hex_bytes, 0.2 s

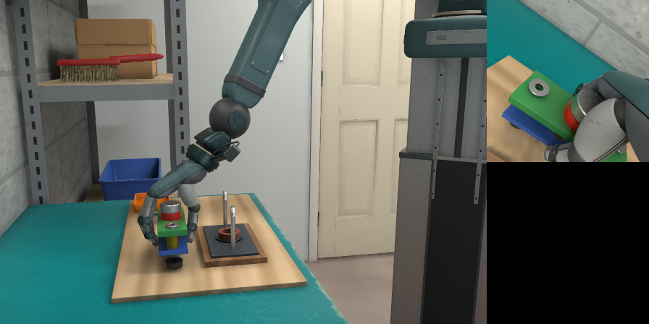R -129 304 810, 3 98 -18, -99 0 -15, 42, tips 14 18 124, 24 75 125, 7 75 125. Base. Camera 350, 0 21 98, 100 1 0

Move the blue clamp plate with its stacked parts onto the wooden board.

7E87FD884800800800B91800800800800800800800800800800800800
